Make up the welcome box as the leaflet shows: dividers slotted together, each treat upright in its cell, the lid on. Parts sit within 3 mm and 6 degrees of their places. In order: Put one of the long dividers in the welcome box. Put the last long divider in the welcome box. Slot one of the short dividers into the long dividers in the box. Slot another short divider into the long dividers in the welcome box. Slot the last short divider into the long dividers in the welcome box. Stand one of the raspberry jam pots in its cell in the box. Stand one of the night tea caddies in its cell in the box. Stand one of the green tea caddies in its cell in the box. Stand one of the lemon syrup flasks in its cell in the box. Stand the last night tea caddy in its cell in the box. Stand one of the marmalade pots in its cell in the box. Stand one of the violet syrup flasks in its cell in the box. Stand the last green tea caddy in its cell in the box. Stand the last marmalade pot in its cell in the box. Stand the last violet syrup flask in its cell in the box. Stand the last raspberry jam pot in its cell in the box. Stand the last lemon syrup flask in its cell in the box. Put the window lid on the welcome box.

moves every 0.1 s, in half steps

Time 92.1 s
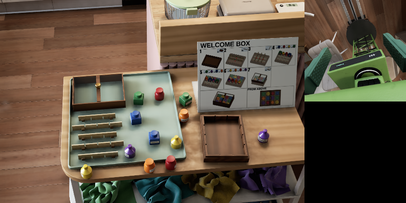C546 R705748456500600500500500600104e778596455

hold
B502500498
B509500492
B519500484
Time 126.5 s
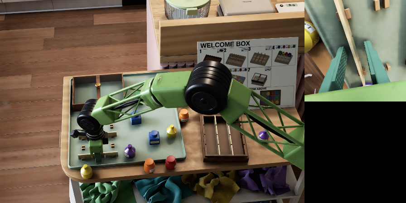C546 R450861521500600500489500599034e544736494

R500500500500500500500
hold
hold
hold
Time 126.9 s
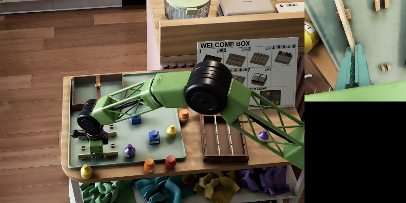C546 R450861521500600500489500599003e544736494

hold
hold
R500466500
R504432501
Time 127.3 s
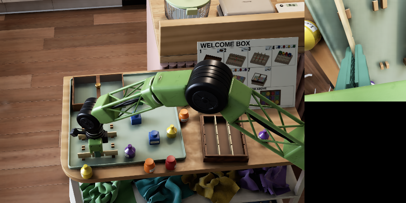C546 R450857521500600500489500599003e545735493

R522412502
R545420505
R573436507498502499500
R593456507
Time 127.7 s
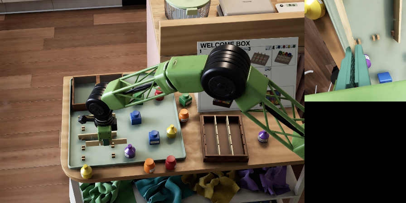C546 R462841522499600500490500599003e554720493

R604478510500504500500
R607490510
R607496510500502497500
R607500510500502497500
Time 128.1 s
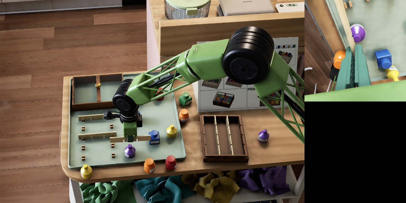C546 R484839524500600500492500600003e568705494

R608500511500504497500
R608498508
R607500510500502500500
R607500510500502500500
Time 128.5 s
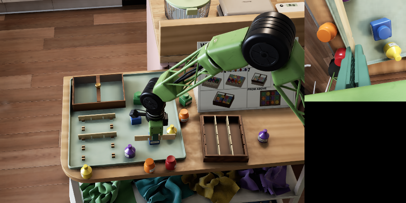C546 R507839526499600500494500600003e581694495

R608498511500504497500
R607500510500504497500
R608500508
R608498508500502500500
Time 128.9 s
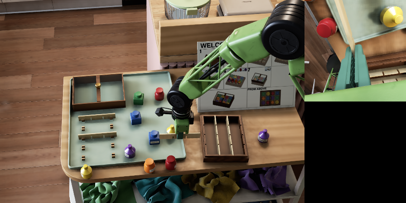C546 R531839528499600500496500600003e593685497

R607498510500504500500
R607500510
R607504510500502497500
R607508510500502497500
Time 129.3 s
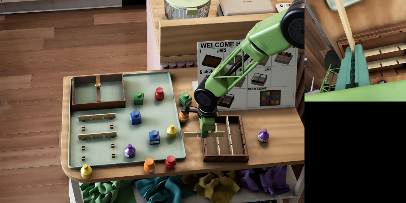C546 R554840530500600500498500600003e605679499

R604520510
R595534508500502500500
R569548506500504500500
R542554505
